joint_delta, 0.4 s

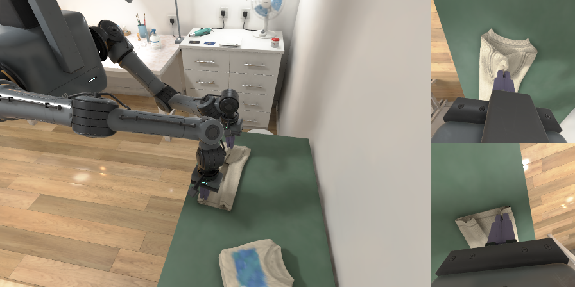R joints 90 -6 -125 35 -75 33 39, 604 -81 38, -13 -1 -99, -99 -6 13, 4. L joints 40 1 -23 75 38 -114 76, 615 164 72, 6 1 -100, 100 7 6, 3. Torso joints 426. Base. Camera 818 -486 715, -28 67 -69, 93 37 -1

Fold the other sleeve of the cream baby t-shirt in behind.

R489439347422553658518498 L568458550332469516482499 B500500500
